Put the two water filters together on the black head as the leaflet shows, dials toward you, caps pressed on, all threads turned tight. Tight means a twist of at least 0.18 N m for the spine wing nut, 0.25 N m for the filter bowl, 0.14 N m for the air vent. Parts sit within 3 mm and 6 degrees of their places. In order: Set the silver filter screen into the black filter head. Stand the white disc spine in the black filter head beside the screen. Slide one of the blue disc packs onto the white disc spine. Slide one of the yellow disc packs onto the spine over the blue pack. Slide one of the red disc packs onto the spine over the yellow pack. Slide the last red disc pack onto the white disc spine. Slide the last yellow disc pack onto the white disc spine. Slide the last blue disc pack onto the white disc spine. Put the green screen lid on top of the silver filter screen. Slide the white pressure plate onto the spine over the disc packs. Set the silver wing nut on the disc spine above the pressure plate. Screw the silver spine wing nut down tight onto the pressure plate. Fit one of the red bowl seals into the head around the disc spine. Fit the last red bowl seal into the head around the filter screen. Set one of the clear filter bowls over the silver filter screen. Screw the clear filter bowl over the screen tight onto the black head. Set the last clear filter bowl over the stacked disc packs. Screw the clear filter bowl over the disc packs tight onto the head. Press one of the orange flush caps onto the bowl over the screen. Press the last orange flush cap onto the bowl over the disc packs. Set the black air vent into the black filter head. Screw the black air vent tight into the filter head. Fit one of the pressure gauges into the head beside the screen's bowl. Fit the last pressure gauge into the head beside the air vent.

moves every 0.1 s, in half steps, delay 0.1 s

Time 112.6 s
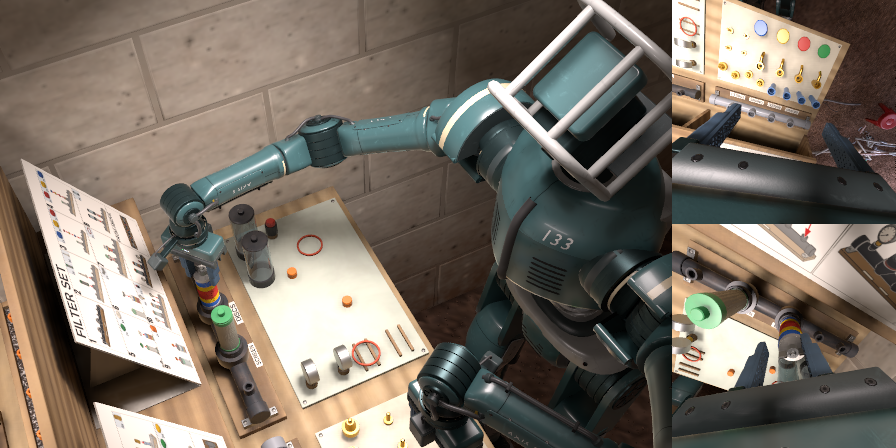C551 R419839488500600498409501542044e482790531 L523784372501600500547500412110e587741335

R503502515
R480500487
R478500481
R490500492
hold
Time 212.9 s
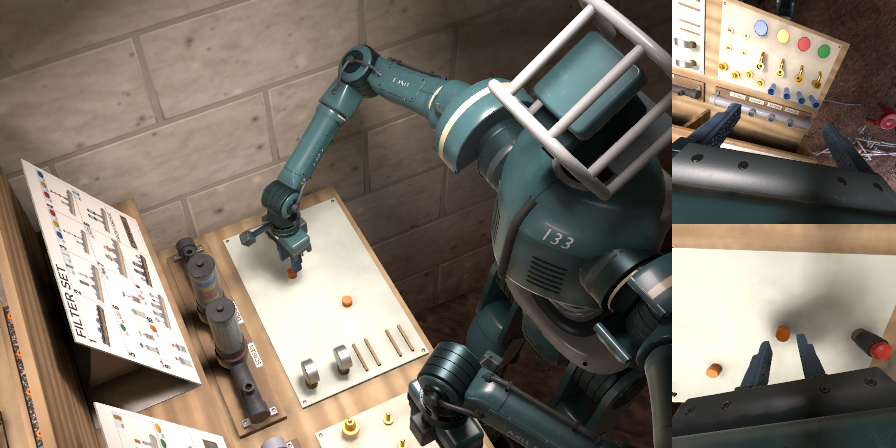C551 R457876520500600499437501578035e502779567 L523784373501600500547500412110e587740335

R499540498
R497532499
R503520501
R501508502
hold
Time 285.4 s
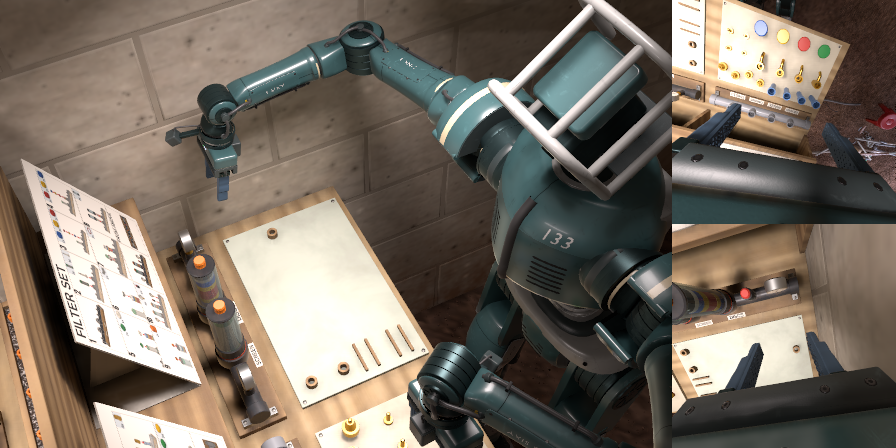C551 R424825536483598492459501591060e501766569 L523784373501600500547500412110e587740335

R521514510
R506524501
hold
hold
R501500502
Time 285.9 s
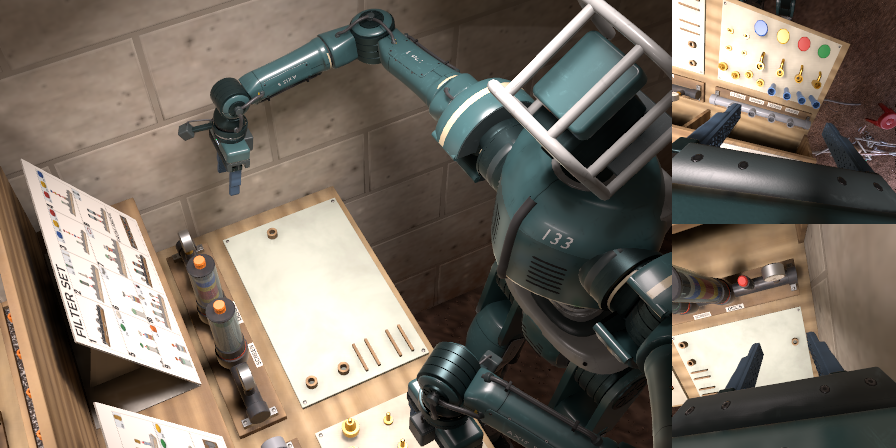C551 R429826538484598491459501591060e507763573 L523784373501600500547500412110e587740335

hold
hold
hold
hold
hold
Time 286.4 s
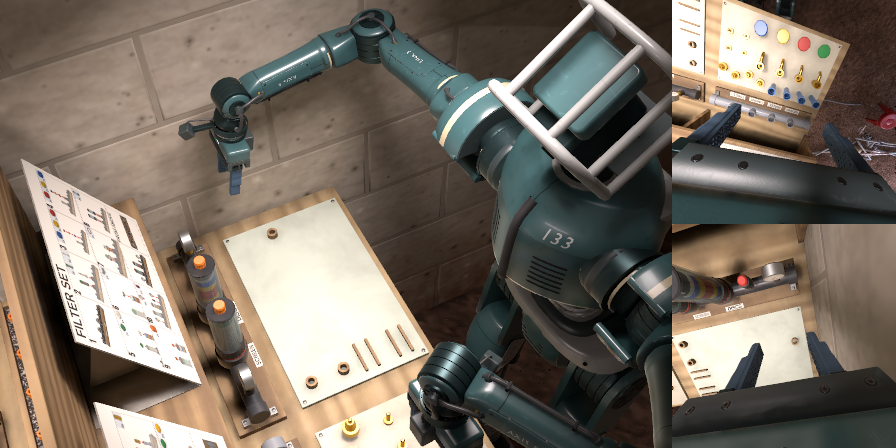C551 R429826538484598491459501591060e507763573 L523784373501600500547500412110e587740335

hold
hold
hold
hold
hold
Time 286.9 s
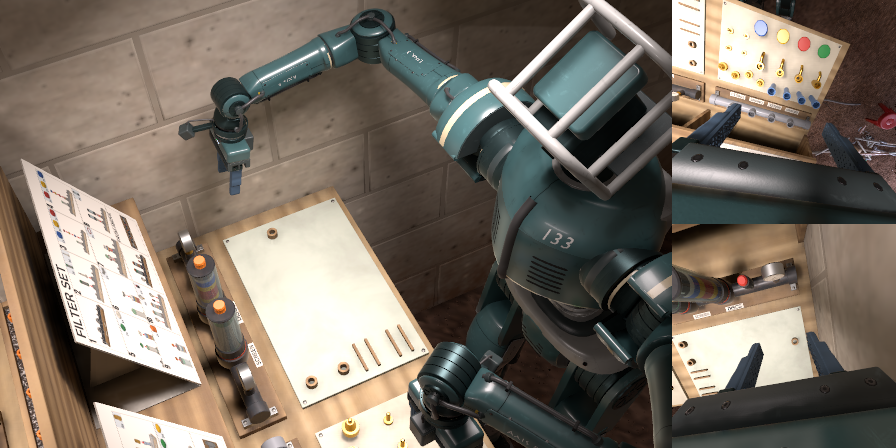C551 R429826538484598491459501591060e507763573 L523784373501600500547500412110e587740335

done
